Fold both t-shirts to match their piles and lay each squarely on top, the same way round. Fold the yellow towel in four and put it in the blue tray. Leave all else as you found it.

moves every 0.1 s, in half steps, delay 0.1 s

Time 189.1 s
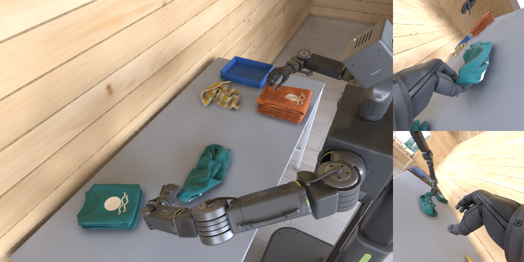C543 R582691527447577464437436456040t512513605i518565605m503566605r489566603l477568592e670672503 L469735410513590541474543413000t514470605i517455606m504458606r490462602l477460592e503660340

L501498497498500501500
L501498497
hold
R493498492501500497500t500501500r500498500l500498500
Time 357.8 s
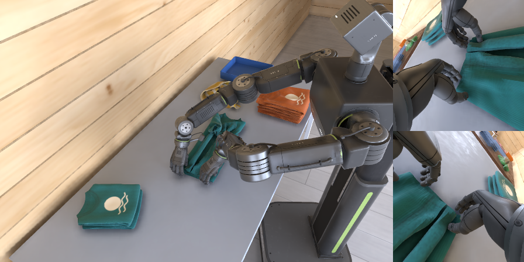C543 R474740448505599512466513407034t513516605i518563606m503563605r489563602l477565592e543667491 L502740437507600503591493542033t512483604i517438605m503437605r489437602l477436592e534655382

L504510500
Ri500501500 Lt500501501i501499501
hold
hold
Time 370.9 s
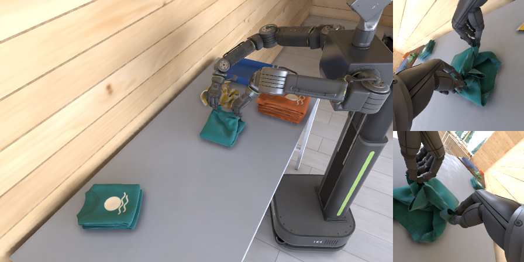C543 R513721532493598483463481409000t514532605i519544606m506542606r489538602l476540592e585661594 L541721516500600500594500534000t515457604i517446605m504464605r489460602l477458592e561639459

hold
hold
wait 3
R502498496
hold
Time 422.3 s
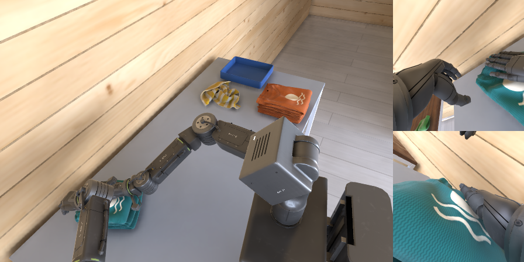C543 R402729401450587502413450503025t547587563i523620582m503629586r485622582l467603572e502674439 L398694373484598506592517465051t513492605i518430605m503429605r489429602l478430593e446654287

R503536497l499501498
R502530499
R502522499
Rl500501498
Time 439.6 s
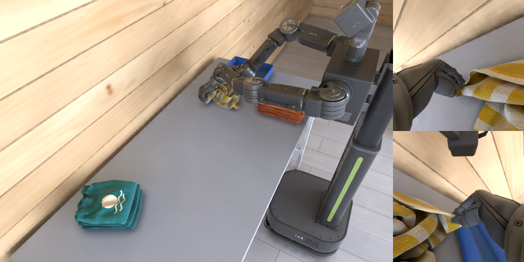C543 R532725605477590538452456576000t513531606i518542606m503542606r489538602l477540592e611654598 L501734568500600500600500505000t511461601i520453606m503451606r489458603l476458592e553675499

R505464501490486494500e523468517 L504456486500520500500i497518491l500501500
R506468503492486493500 L505460485502520499500i497519491m501512494r500501500
R506472503492486493500 L505462485502518499500
R505476504492488493500e525492520 L505466485501518497500
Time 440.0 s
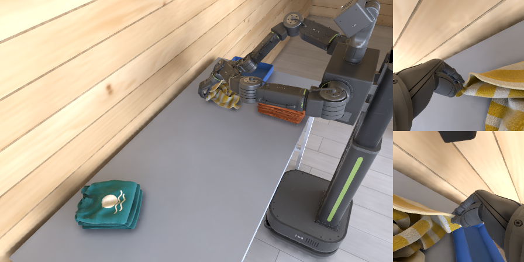C543 R532720606478593531445462574000t513531606i518542606m503541606r489538602l477540592e615649601 L501727566499600500600501493000t511461601i518453606m503451606r489459603l476458592e548670492

R505482501492488493500e524502521 L504470484499516498500
R505486501493490495500e524508521 L505476485500514500500t506477487
L505484488500510500500
R503496501
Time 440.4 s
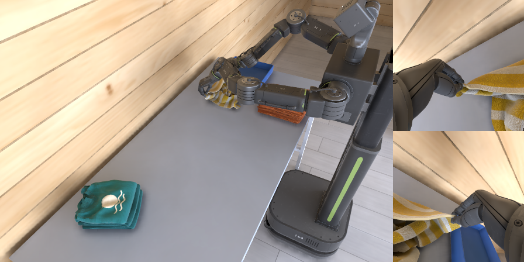C543 R533717606479595525438468572000t513531606i518542606m503541606r489538602l477540592e620648604 L501722564500600500599500484000t511461601i517453606m503451606r489460603l476459592e545667486

Li499520491r500501500
hold
hold
Lm501512494
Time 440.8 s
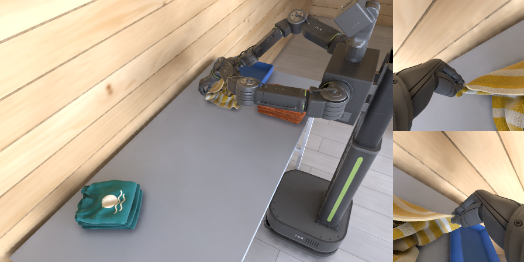C543 R533716606479595524437469571000t513531606i518542606m503541606r489538602l477540592e621648605 L502721563500600500598500482000t511461602i518453606m503451606r489460603l476459592e544667485

hold
hold
R503498498
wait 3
R501488495499496498500 L502486492501504502500
R501476490499492498500 L504474486500508504500
R500464484500490500500 L506462478502510508500
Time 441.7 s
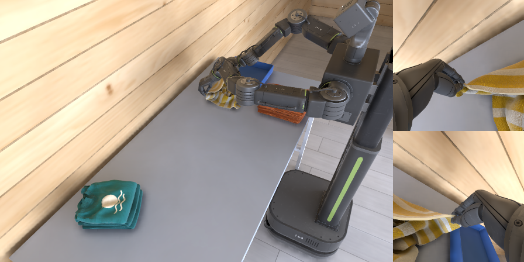C543 R533716606480595523436469571000t513531606i519542606m503541606r489538602l477540592e621648606 L502721563500600500598501481000t511461602i518453606m503451606r489460603l476459592e544667485

R501458481500488500500 L508456474502512508500
R500454479500486500500 L509452472503514510500
R501452481500486500500 L509448472503516510500
R502450480500486500500e514470501 L509446472503516510500
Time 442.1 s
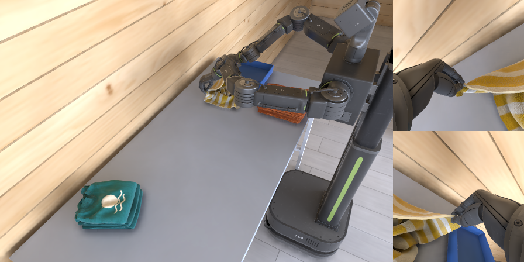C543 R533709603478595522432469566000t513531606i519542606m503541606r489538602l477540592e623645606 L502714559494600502596506474000t511461602i518453606m503451606r489461603l476459592e541663478

R504448479500484500500e516466500 L511444471503516510500
R506446478500486500500 L512442468503516510500e490468455
R508446477500486500500 L513440467503516510500
R509446476501490502500 L516440468503514510500
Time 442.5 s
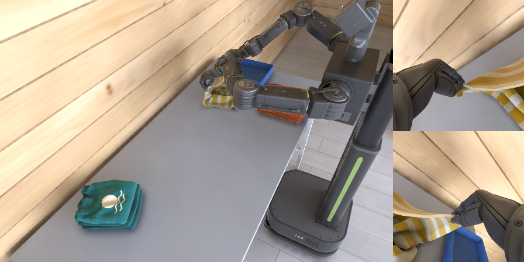C543 R533701600476595520427469560000t513531606i519542606m503541606r489538602l477540592e626640607 L504705555489599505593512466000t511461602i518453606m503451606r489461603l476459592e539659470

R509444476501490502500 L516440468503512510500
R511444475501492502500 L516438468504510511500e500462452
R513444474501492502500 L516438468506508510500e503452457
R515446473501492502500 L518438467506508510500e505454456
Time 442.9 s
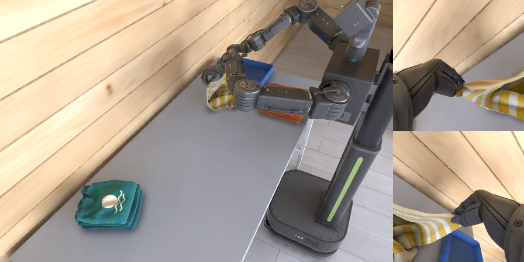C543 R534692596475595519424468556000t513531606i519543606m503541606r489538602l477540592e629635607 L506695550483598508590519460000t511461602i518453606m503451606r489461603l476459592e538654461

R516446475501492502500 L518440467505508509500e505464460
R516448475501492502500 L518442467503508510500
R516450475 L518444467503508510500
R516450475500494500500 L517446469503508510500
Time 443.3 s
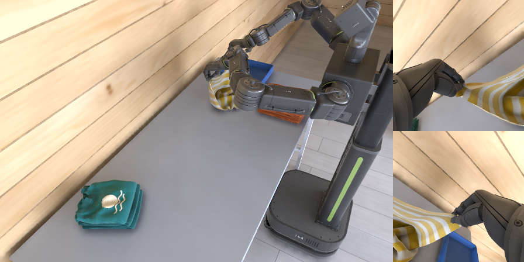C543 R537684592473594519422467553000t513531606i519543606m503541606r489538602l477540592e632631607 L508686545478597512587525457000t511461602i518453606m503451606r489461603l476459592e539647454

R517452474500494500500 L518448471505506509500
R518454476501494502500e516476495 L517450474505506509500
R518458478501494502500e516476495 L517452474505506509500
R517462481501494502500 L518456476504506507500l501501500
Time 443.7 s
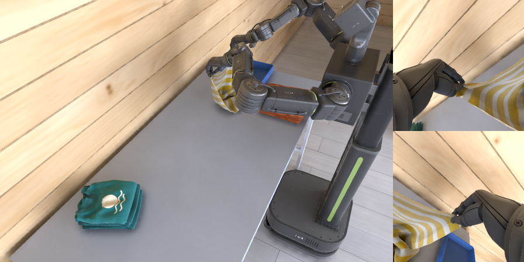C543 R539676588472594518420466550000t513531606i519543606m503541606r489538602l477540592e635627606 L510677540474595515584530454000t511461602i518453606m503451606r489461603l476459592e540645447

R515466482 L515460478504506507500
R511476487500496500500 L513472486
hold
hold
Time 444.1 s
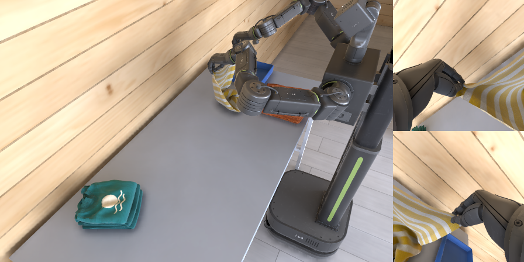C543 R541671586471594518419466548000t513531606i519543606m503541606r489538602l477540592e637624606 L512672537471594518581534453000t511461602i518453606m503451606r489461603l477459592e541643442

hold
hold
R503498498
hold
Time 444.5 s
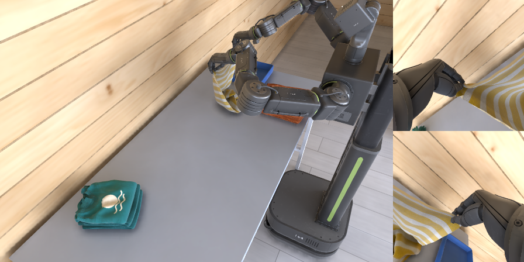C543 R541671586471594517419466548000t513531606i519543606m503541606r489538602l477540592e637624606 L513671537471594518581534452000t511461602i518453606m503451606r489461603l477460592e541643442

R503496498
hold
hold
hold
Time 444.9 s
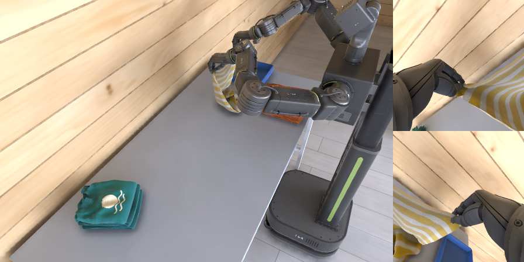C543 R541671586471594517419466548000t513531606i519543606m503541606r489538602l477540592e638624606 L513671537471594518581534452000t511461602i518453606m503451606r489461603l477460592e541643442

hold
R504494500 L502494499
R504484500e499486498 L502484499e501482502
R503470498e497470499 L502470499e501466502
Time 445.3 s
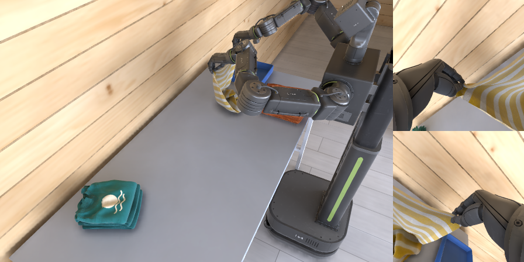C543 R541671586471594517419466548000t513531606i519543606m503541606r489538602l477540592e638624606 L513671537471594518581534452000t511461602i518453606m503451606r489461603l477460592e541643442

R502456499e497456499 L503454498e501452502
R502442499e497448499 L503442498e499446503
R502432499e499442498 L503430498e499442503
R502430499e499440498 L502430499e500440504
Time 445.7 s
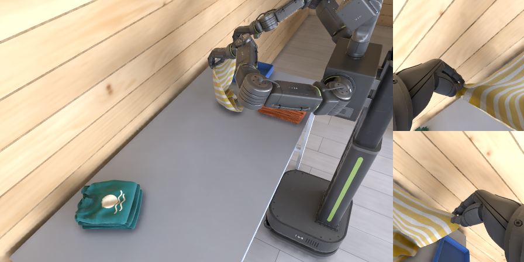C543 R541664586471594517419466548000t513531606i519543606m503541606r489538602l477540592e638618606 L513664537471594518581534452000t511461602i518453606m503451606r489461603l477460592e542636442

R503434498e499442498 L502434499e500440504
R503442498i496479489e497446499 L502442499e499444503
R502444499e497446499 L502444499e499446503
R502446499e497448499 L502446499e499448503
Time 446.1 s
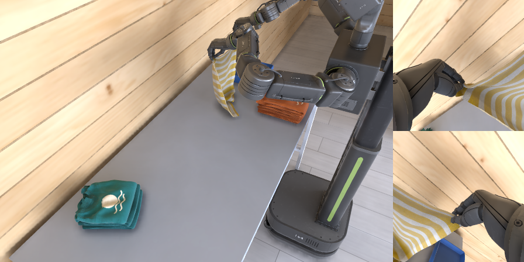C543 R541653586471594517419466548000t513531606i519543606m503541606r489538602l477540592e638608605 L513653537471594518581534452000t511461602i518453606m503451606r489461603l477460592e542626442

R502448499e497450499 L502448499e499448503
R503446498e498450501 L503446498e499448503
R504444500e498448501 L503444498e499446503
R504442500e498446501 L503442498e499446503
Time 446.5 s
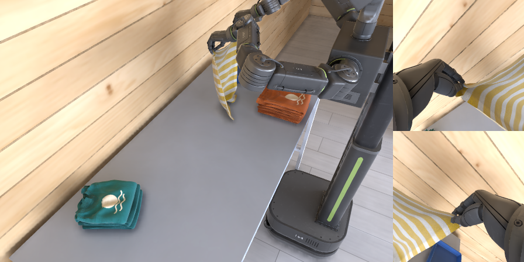C543 R541645586471594517419466548000t513531606i519543606m503541606r489538602l477540592e638600605 L512645537471594518581534452000t511461602i518453606m503451606r489461603l477460592e542618442

R503444501e497446499 L503442501e499446503
R502446499e497448499 L503444501e498448504
R502448499e496448500 L502446499e498448504
R502444499e496446500 L502444499e499446503
